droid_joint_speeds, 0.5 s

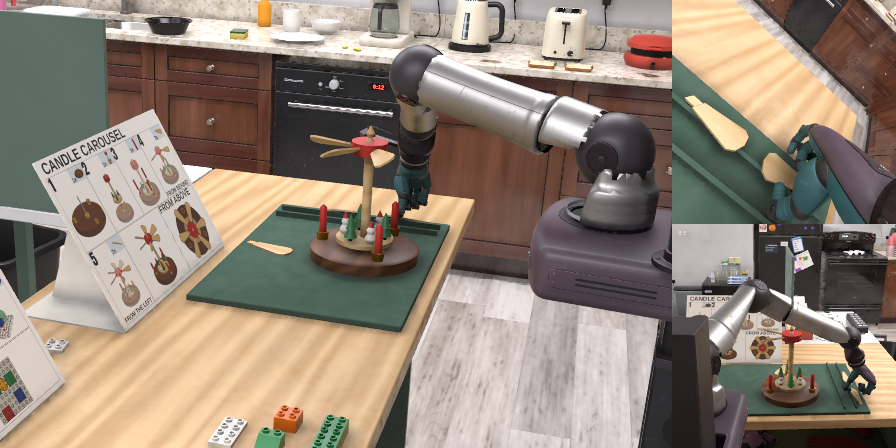R joints 15 79 -57 69 69 43 1, 508 -444 17, -1 28 -96, 21 -94 -27, 28, tips 16 17 107, 16 76 108, 7 43 74, -10 40 66, -22 39 60. Torso joints 779. Base. Camera -16 1450 689, 31 -89 -33, -94 -35 4

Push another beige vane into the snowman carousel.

[0.00, 0.01, 0.01, 0.00, 0.00, -0.01, 0.00, 0.82, 0.002, 0.012, 0.000, 0.004, -0.019, 0.000, 0.000, 0.000, 0.000, 0.000, 0.000, 0.000, 0.000, 0.000, 0.000, 0.000, 0.000, 0.000, 0.000]
